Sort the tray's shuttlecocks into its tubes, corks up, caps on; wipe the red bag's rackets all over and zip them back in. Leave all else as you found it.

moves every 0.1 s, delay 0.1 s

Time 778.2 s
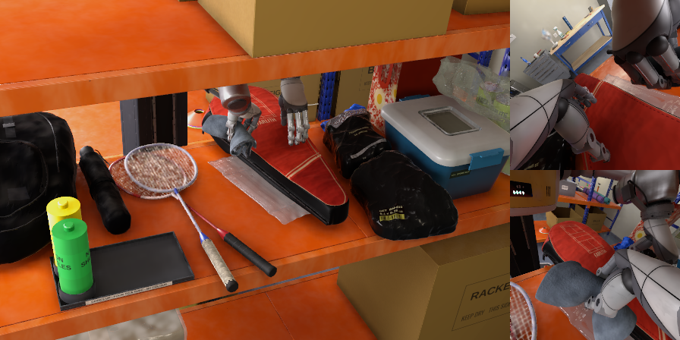C534 R498732646479597514557500582012t515528635i526555636m507556638r488552630e410672607 L536733653500600500472500596092t510503634i525395636m507394636r489394631e586674746

Rt507551476e509502500
R499500501501498500500t507551476
Rt507551476
Rt507551476
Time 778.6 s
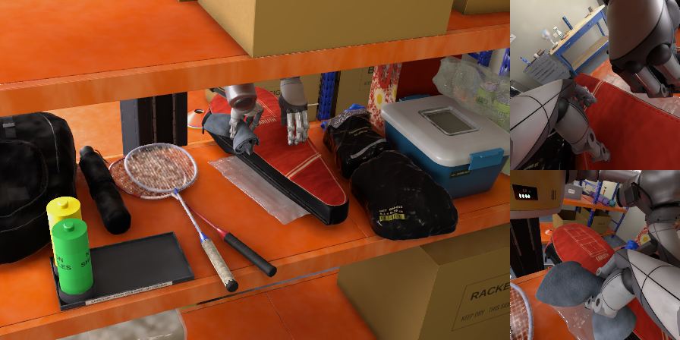C534 R499732648478596514554500584012t515528635i526555636m507556638r488552630e414673607 L535733653500600500472500596092t510503634i525395636m507394636r489394631e586674746

Rt507551476
Rt507551476
Rt507551476
R499500501t507551476
Rt507551476
Rt507551476
R500499501t507551476
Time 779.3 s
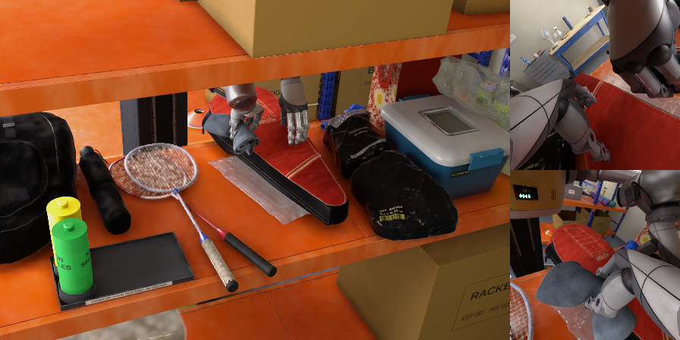C534 R499733648478596515554500584012t515528635i526555636m507556638r488552630e414673607 L536733653500600500472500596092t510503634i525395636m507394636r489394631e586674746

Rt507551476
Rt507551476
Rt507551476
Rt507551476
Rt507551476
Rt507551476 B500500498
Rt507551476 B500502488
Rt507551476 B499506471
Rt507551476 B499509453
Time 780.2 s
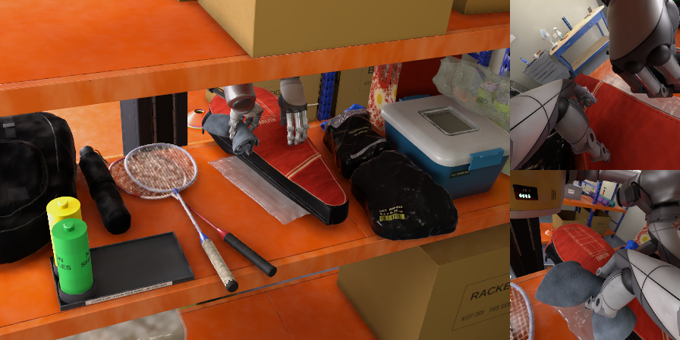C534 R498733647478596515555500584012t515528635i526555636m507556638r488552630e413673608 L534733652500600500473500596092t510503634i525395636m507394636r489394631e586674745

Rt507551476 B499511441
Rt507551476 B499513435
Rt507552476 B499513435
Rt507552476 B499511440
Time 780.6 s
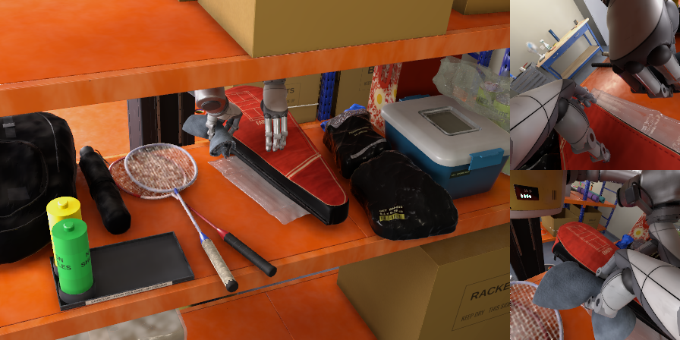C534 R482733643480596518567500574012t515528635i526555636m507557638r488553631e392673617 L519733642500600500489500599092t510503634i525395636m507394636r489394631e585674725

Rt507552476 B500509453
R500499501500501500500t507552476 B500506470
Rt507552476 B500502487
Rt507552476
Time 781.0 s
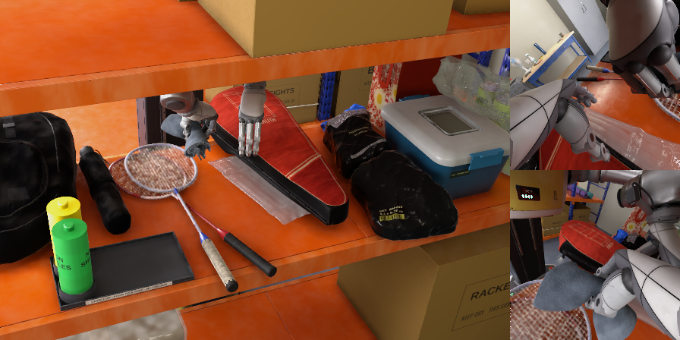C534 R468733641483596521576499565012t515528635i526555636m507557638r488553631e375673628 L504733635500600501503499600092t510503634i525395636m507394636r489394631e581674708

R500499502499501501500t507552476
R500499502499502501500t507552476
Rt507552476
Rt507552476
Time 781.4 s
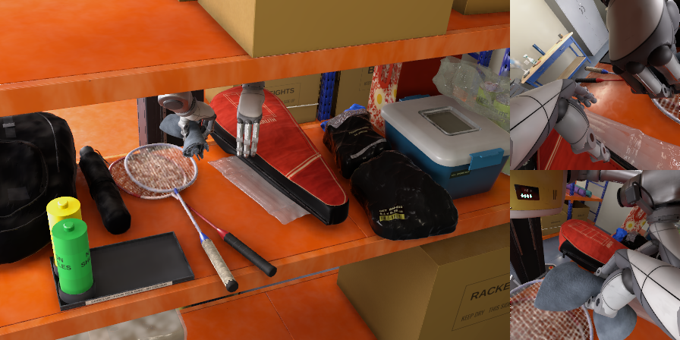C534 R468733641483596520577500564012t515528635i526555636m507557638r488553631e375673629 L504733635500600500503500600092t510503634i525395636m507394636r489394631e581674707

Rt507552476
Rt507552476
R500499501t507552476
Rt507552476
Rt507552476 Lt500501500i500499500r500501500
Rt507552476 L499500495499504501500t500498500i500503500m500503500r500504500
Rt507552476 L498501486497510502500t501496500i500504500m500505500r500505500
Rt507552476 L497502478496514502500r500505500
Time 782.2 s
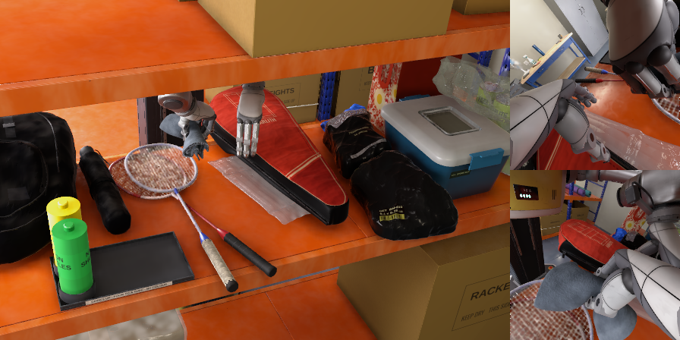C534 R468733641483596520577500564012t515528635i526555636m507557638r488553631e375673629 L504733634500600500505500600092t510503634i525395636m507395636r489395631e581675707

Rt507552476 L496503474495516502500t501497500i500503500m500505500r500505500
R500504502t507552476 L496503473495517503500t501497500i500503500m500505500r500505500
R501512502t507552476 L496503473495517504500t501496500i500504500m500505500r500505500
R501520502t507552476 L496502472495518504500i500503500m500505500r500505500
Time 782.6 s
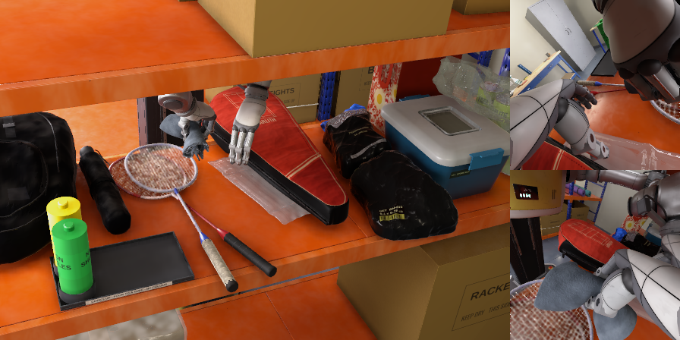C534 R468733641483596520577500564012t515528635i526555636m507557638r488553631e375673629 L501735623496600495528506596081t511498634i525400636m507402636r489402631e580679706

R502525501t507552476 L496502472494518503500t501496500i500504500m500505500r500505500
R502525501t507552476 L497503473494517503500t501496500m500505500r500505500
R501519501t507552476 L496503473495517503500i500504500m500505500r500505500
R500510502t507552476 L497502472495517503500t501496500i500504500m500505500r500505500
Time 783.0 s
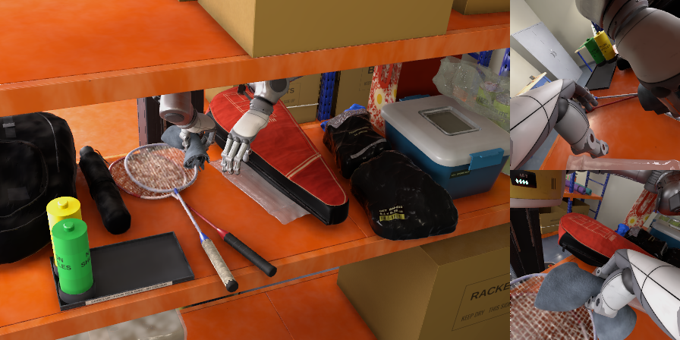C534 R468743641483596521577500564012t515528635i526555636m507557638r488553631e376679628 L499736611489599491551514585071t511493634i525405636m507408636r489408631e577680702

R500503502t507552476 L496501472495518503500t501496500i500504500m500505500r500505500
Rt507552476 L495502472494517503500t501496500i500504500m500505500r500505500
Rt507552476 L493503472494517503500t501496500i500504500m500505500r500505500
Rt507552476 L487506475495516503500t501496500i500504500m500505500r500505500
